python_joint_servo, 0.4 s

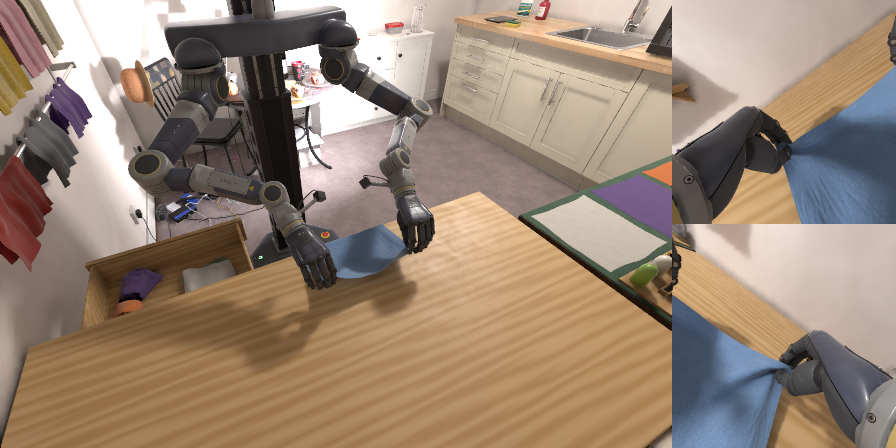R joints 37 67 -100 86 8 -43 79, 639 -93 846, 40 13 -91, 91 10 41, 0, tips 16 43 123, 21 57 125, 4 56 125, -12 52 122, -28 53 109. L joints 46 60 -93 86 13 -37 61, 642 139 846, 40 -14 -91, -90 12 -42, 0, tips 15 -43 122, 20 -56 124, 4 -58 124, -13 -54 122, -28 -56 109. Torso joints 530. Base. Camera 1077 -262 1449, -68 30 -67, 43 90 -3
right.servo_j([0.653, 1.163, -1.739, 1.497, 0.137, -0.747, 1.381])
right.gripper.move(0.000)
right.move_thumb(0.016, 0.043, 0.123)
right.move_index(0.021, 0.057, 0.125)
right.move_middle(0.004, 0.056, 0.125)
right.move_ring(-0.012, 0.052, 0.122)
right.move_little(-0.028, 0.053, 0.109)
left.servo_j([0.804, 1.044, -1.621, 1.503, 0.229, -0.642, 1.061])
left.gripper.move(0.000)
left.move_thumb(0.015, -0.043, 0.122)
left.move_index(0.020, -0.056, 0.124)
left.move_middle(0.004, -0.058, 0.124)
left.move_ring(-0.013, -0.054, 0.122)
left.move_little(-0.028, -0.056, 0.109)
torso.move(0.530)
base.move(0.000, 0.000, 0.000)

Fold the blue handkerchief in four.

right.servo_j([0.558, 1.194, -1.697, 1.314, 0.170, -0.646, 1.365])
right.move_thumb(0.016, 0.049, 0.121)
right.move_index(0.021, 0.052, 0.124)
right.move_middle(0.004, 0.055, 0.124)
left.servo_j([0.683, 1.081, -1.558, 1.318, 0.259, -0.560, 1.049])
left.move_thumb(0.016, -0.046, 0.121)
left.move_index(0.020, -0.053, 0.123)
left.move_little(-0.027, -0.056, 0.109)
